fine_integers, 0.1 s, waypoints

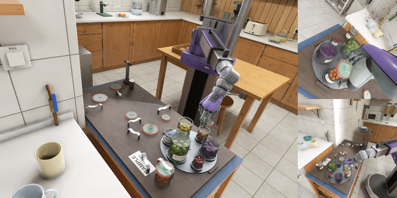R 622 348 141, 0 0 -100, 99 -12 0, 51, tips 15 12 122, 24 78 123, 6 79 123, -8 28 65, -17 31 56. Base. Camera 1367 521 674, -69 -49 -54, -63 77 11
62171,34812,14148,23454,20855,-24,5132,1531,1247,12245,2361,7841,12271,644,7915,12276,-829,2842,6476,-1691,3117,5632,0,0,0

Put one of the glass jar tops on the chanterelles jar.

62198,34871,13060,23471,20939,-58,3723,1540,2764,12015,2352,7157,12305,628,7117,12200,-863,2841,6355,-1632,3131,5698,0,1,0
